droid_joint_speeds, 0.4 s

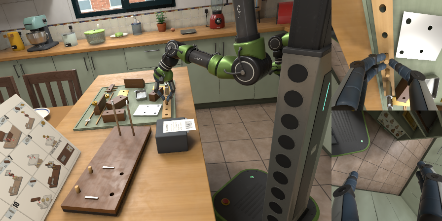R joints 3 -53 126 0 -88 0, 151 -224 856, 42 -2 -91, 91 -4 42, 126, tips 0 -75 146, 12 74 147, -12 74 147. L joints 5 -19 120 -24 -68 -142, 388 288 916, 0 1 -100, 77 64 0, 4, tips 0 12 145, 12 -11 147, -12 -7 146. Torso joints 737. Base. Camera -422 892 1386, 71 -52 -47, -63 -76 -11

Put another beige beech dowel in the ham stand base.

[0.00, 0.00, 0.00, 0.00, 0.00, 0.00, 0.00, 0.000, 0.000, 0.000, 0.000, 0.000, 0.000, 0.000, 0.000, 0.000, 0.53, -0.09, 0.56, 0.14, -0.41, -0.29, 0.99, 0.000, -0.002, 0.000, 0.000, 0.000, 0.000, 0.000, 0.000, 0.000, 0.000, 0.000, 0.000, 0.000]
